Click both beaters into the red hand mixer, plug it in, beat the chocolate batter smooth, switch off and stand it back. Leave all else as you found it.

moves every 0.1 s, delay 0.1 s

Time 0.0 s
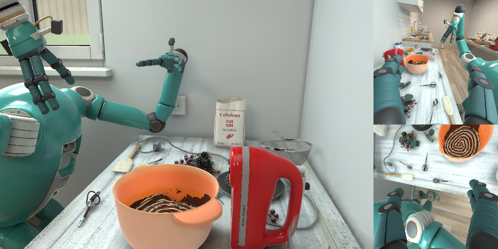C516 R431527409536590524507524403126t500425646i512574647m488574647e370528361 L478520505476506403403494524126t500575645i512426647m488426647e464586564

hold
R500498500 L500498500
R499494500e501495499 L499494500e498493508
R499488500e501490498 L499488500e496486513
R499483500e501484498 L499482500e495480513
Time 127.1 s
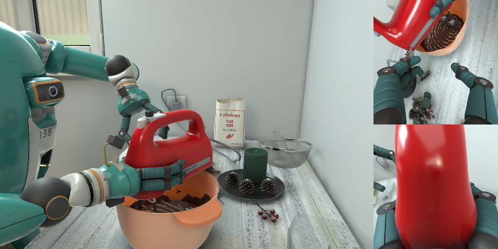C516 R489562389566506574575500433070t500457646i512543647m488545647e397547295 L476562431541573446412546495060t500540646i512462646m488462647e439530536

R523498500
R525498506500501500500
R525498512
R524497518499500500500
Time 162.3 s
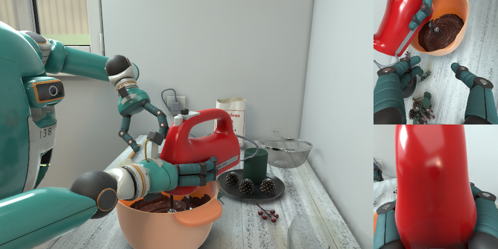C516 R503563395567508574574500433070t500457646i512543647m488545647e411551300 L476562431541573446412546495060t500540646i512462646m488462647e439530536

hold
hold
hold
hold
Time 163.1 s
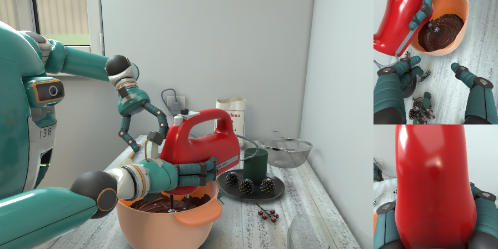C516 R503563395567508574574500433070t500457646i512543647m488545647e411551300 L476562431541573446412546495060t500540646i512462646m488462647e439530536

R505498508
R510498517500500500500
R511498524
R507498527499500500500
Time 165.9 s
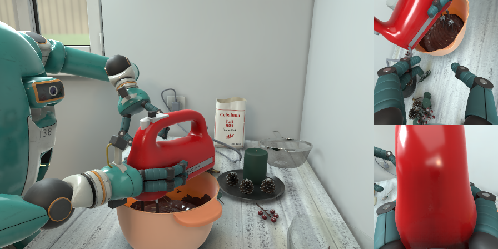C516 R490562389567506574574501433070t500457646i512543647m488545647e397547295 L476562431541573446412546495060t500540646i512462646m488462647e439530536

R511498499
R512498500
R512497502
R513498503499500500500
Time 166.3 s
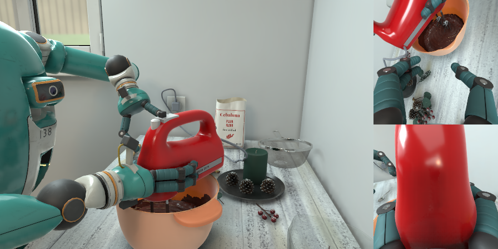C516 R495562389567506574575500433070t500457646i512543647m488545647e402546295 L476562431541573446412546495060t500540646i512462646m488462647e439530536

R514498506
R515498508
R514498511
R514498512500501500500
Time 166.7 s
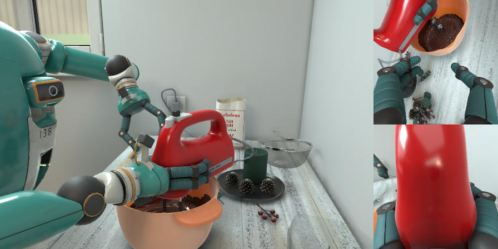C516 R501562393566507574575500433070t500457646i512543647m488545647e409549298 L476562431541573446412546495060t500540646i512462646m488462647e439530536

R513498516
R513498519499500500500
R511497523
R507498526500500500500
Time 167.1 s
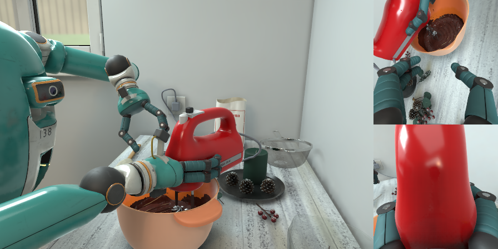C516 R507563402566508574575500433070t500457646i512543647m488545647e415557305 L476562431541573446412546495060t500540646i512462646m488462647e439530536

R499498528e505527524
R490498528500500500500
R479497521
R471498512
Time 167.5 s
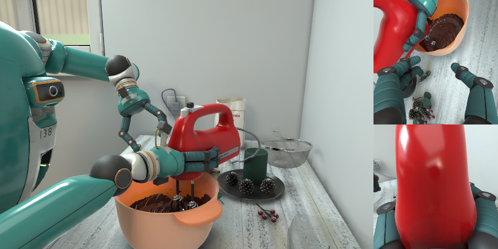C516 R503563412566509574575500433070t500457646i512543647m488545647e414569315 L476562431541573446412546495060t500540646i512462646m488462647e439530536

R469498501e469514505
R470498493501500499500e467507498
R475498488
R479498485
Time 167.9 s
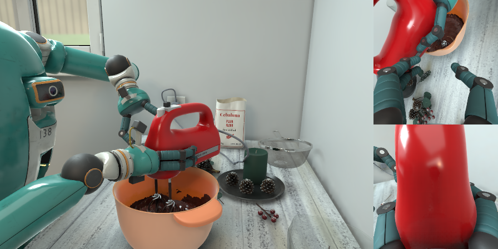C516 R491563410567509574574500433070t500457646i512543647m488545647e401572314 L476562431541573446412546495060t500540646i512462646m488462647e439530536

R484497484502499499500
R487498483
R490498483501500499500
R493498484
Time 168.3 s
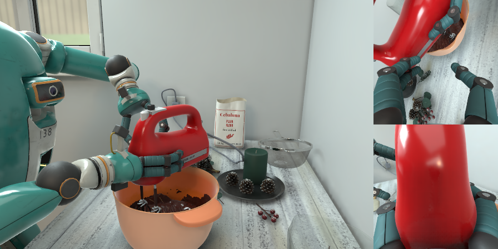C516 R485562402567507574574500433070t500457646i512543647m488545647e394565306 L476562431541573446412546495060t500540646i512462646m488462647e439530536

R495498486501500499500
R497498486
R499498486
R501498487
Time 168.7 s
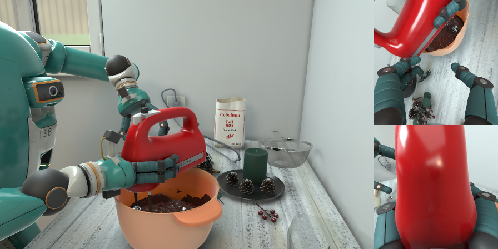C516 R484562395567506574574500433070t500457646i512543647m488545647e392557300 L476562431541573446412546495060t500540646i512462646m488462647e439530536

R503498489
R504498490
R505497491
R506498492
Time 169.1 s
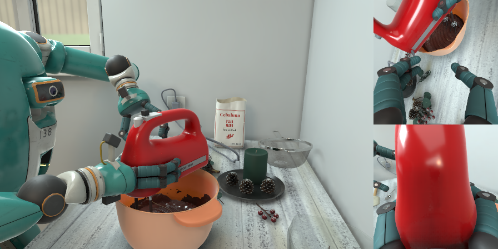C516 R486562391567506574574500433070t500457646i512543647m488545647e393550296 L476562431541573446412546495060t500540646i512462646m488462647e439530536

R508498494
R509498495
R510497496
R510498497
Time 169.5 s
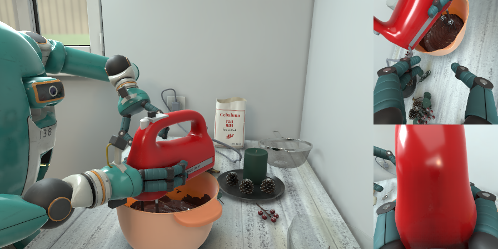C516 R489562389567506574574500433070t500457646i512543647m488545647e397547295 L476562431541573446412546495060t500540646i512462646m488462647e439530536

R511498499
R512498500
R513497502
R513498504500500500500
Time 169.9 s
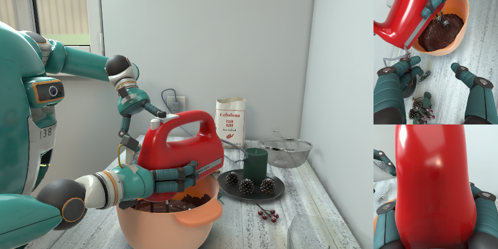C516 R495562389567506574574500433070t500457646i512543647m488545647e402546295 L476562431541573446412546495060t500540646i512462646m488462647e439530536

R513499506
R514498508
R514498510500500500500
R514497511
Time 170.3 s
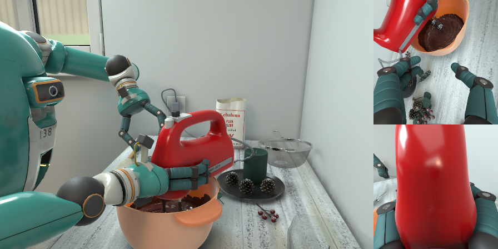C516 R502563393566507574575500433070t500457646i512543647m488545647e409549298 L476562431541573446412546495060t500540646i512462646m488462647e439530536

R508498507
R502497503
hold
hold
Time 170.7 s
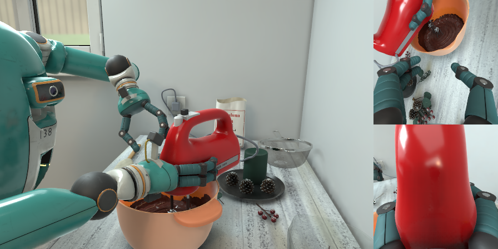C516 R503562394566507574575500433070t500457646i512543647m488545647e411551299 L476562431541573446412546495060t500540646i512462646m488462647e439530536

R500498500
R500498500500500500500
hold
hold
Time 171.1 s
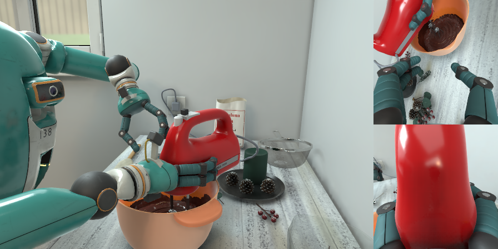C516 R503563394566508574575501433070t500457646i512543647m488545647e411550299 L476562431541573446412546495060t500540646i512462646m488462647e439530536

hold
hold
hold
hold
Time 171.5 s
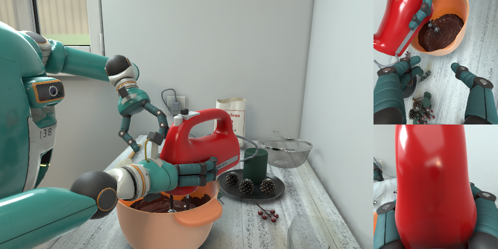C516 R503563394566508574575500433070t500457646i512543647m488545647e411550299 L476562431541573446412546495060t500540646i512462646m488462647e439530536

hold
hold
hold
hold
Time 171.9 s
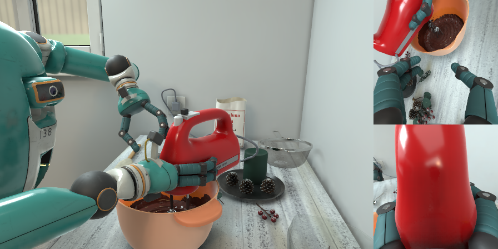C516 R503563394566508574575500433070t500457646i512543647m488545647e411550299 L476562431541573446412546495060t500540646i512462646m488462647e439530536

hold
R508498516
R515498531499501500500
R510498538
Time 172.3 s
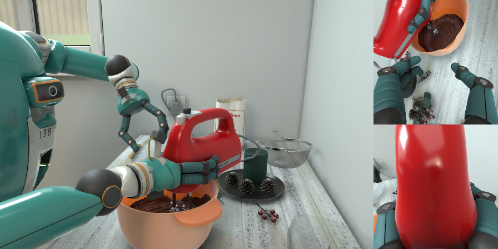C516 R507563403567509574574500433070t500457646i512543647m488545647e415558305 L476562431541573446412546495060t500540646i512462646m488462647e439530536

R499498535
R488498526500500500500
R482497517
R480499508
